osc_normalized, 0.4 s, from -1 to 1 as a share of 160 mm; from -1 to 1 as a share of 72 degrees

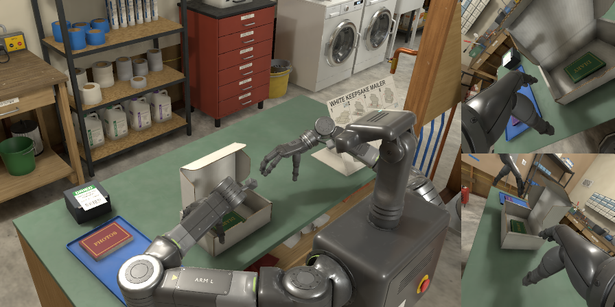R 500 -251 978, 2 38 -93, 47 81 34, 96, tips 15 -12 123, 21 104 125, 4 106 125, -13 107 122, -28 104 103. L 452 115 988, 0 0 -100, -100 1 0, 96, tips 15 17 121, 21 -106 124, 4 -110 123, -13 -111 119, -27 -104 103. Base. Camera -290 721 1869, 61 -57 -54, -68 -74 1

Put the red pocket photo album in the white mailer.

[-0.003, 0.004, 0.002, 0.000, 0.000, 0.000, -1.00, 0.000, 0.000, 0.000, 0.000, 0.000, 0.000, 0.000, 0.000, 0.000, 0.000, 0.000, 0.000, 0.000, 0.000, 0.000, 0.431, 0.501, -0.067, -0.003, -0.003, 0.016, -1.00, 0.000, 0.000, 0.000, 0.000, 0.000, 0.000, 0.000, 0.000, 0.000, 0.000, 0.000, 0.000, 0.000, 0.000, 0.000, 0.000, 0.000, 0.000]
